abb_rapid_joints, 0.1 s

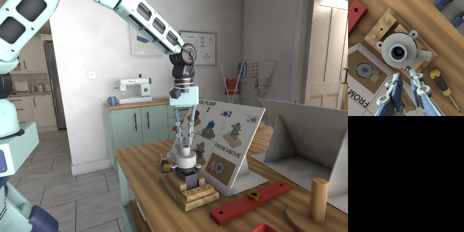R joints 35 47 40 89 -34 57 -45, 576 -81 161, 0 0 -100, -87 50 0, 17. Torso joints 369. Base. Camera 287 -657 374, 39 90 -20, 91 -40 -4
MoveAbsJ [34.9,47.3,39.9,88.7,-34.2,56.9,-44.9], vmax, fine, tool0;
g_MoveTo 17.4;
Set_torso [368.8];
Set_base [0.0,0.0,0.0];

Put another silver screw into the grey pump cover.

MoveAbsJ [34.4,44.2,36.9,86.2,-29.0,59.5,-32.9], vmax, fine, tool0;
Set_base [-0.1,0.1,0.0];
